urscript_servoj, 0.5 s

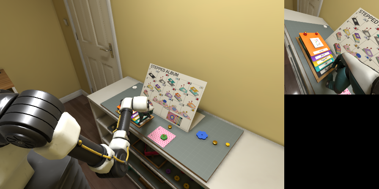R joints 14 15 88 15 -64 11, 529 -324 870, 3 11 -99, 99 -17 1, 11, tips 18 29 106, 17 65 108, 7 43 74, -10 40 66, -22 39 59. Torso joints 440. Base. Camera -234 -462 1558, 82 14 -56, 11 -99 -8
servoj([0.2413, 0.2648, 1.5348, 0.2541, -1.1125, 0.1998])
rq_move(227)
set_thumb([0.018, 0.029, 0.106])
set_index([0.017, 0.065, 0.108])
set_middle([0.007, 0.043, 0.074])
set_ring([-0.010, 0.040, 0.066])
set_little([-0.022, 0.039, 0.059])
set_torso([0.440])
set_base([0.000, 0.000, 0.0000])

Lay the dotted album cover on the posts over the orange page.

servoj([-0.0187, 0.5678, 1.6741, 0.4216, -1.0013, 0.2703])
rq_move(226)
set_thumb([0.018, 0.028, 0.106])
set_middle([0.006, 0.044, 0.074])
set_ring([-0.010, 0.040, 0.065])
set_little([-0.021, 0.039, 0.059])
set_base([0.000, 0.000, -0.0002])
